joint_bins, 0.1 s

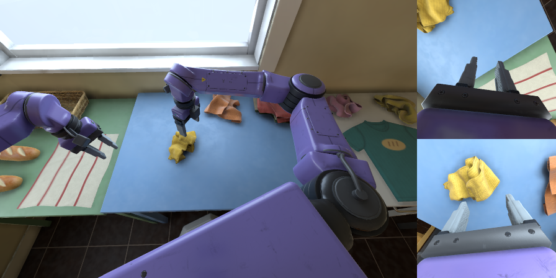R joints 87 38 95 103 49 115 -8, 486 -113 948, 1 -1 -100, 56 -83 1, 76. L joints 113 51 64 102 91 88 -143, 490 185 963, -10 -24 -96, -34 92 -20, 39. Torso joints 731. Base. Head -24 57. Camera 114 -28 1434, 49 -22 -84, -41 -91 0

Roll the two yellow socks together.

127 123 127 129 126 128 134 199 128 128 128 128 128 128 128 105 128 128 128 128 128 128
